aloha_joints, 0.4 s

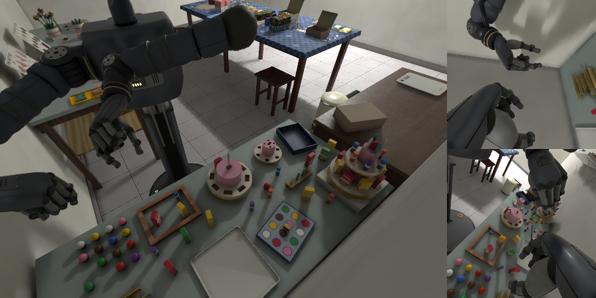R joints 76 44 -50 76 109 -104 -64, 540 -250 353, 0 0 -100, -21 98 0, 25, tips 15 19 125, 15 74 125, 6 43 74, -10 40 66, -21 39 59. L joints 111 7 -97 117 41 -85 55, 493 -88 394, 66 27 -70, -58 78 -25, 29, tips 15 -16 125, 15 -77 125, 6 -44 74, -10 -40 66, -22 -39 60. Torso joints 759. Base. Camera 876 16 740, -65 22 -73, 38 93 -5
[1.941, 0.126, -1.688, 2.038, 0.716, -1.486, 0.953, 0.30, 0.015, -0.016, 0.125, 0.015, -0.077, 0.125, 0.006, -0.044, 0.074, -0.010, -0.040, 0.066, -0.022, -0.039, 0.060, 1.335, 0.772, -0.868, 1.328, 1.899, -1.822, -1.125, 0.26, 0.015, 0.019, 0.125, 0.015, 0.074, 0.125, 0.006, 0.043, 0.074, -0.010, 0.040, 0.066, -0.021, 0.039, 0.059, 0.759, 0.000, 0.000, 0.000]

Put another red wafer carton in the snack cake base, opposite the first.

[1.779, 0.052, -1.689, 1.948, 0.775, -1.507, 1.095, 0.31, 0.015, -0.016, 0.125, 0.015, -0.077, 0.125, 0.006, -0.044, 0.074, -0.010, -0.040, 0.065, -0.021, -0.040, 0.060, 1.335, 0.771, -0.868, 1.327, 1.899, -1.821, -1.124, 0.26, 0.015, 0.019, 0.125, 0.015, 0.075, 0.125, 0.006, 0.044, 0.074, -0.010, 0.040, 0.065, -0.021, 0.039, 0.059, 0.759, 0.000, 0.000, 0.000]
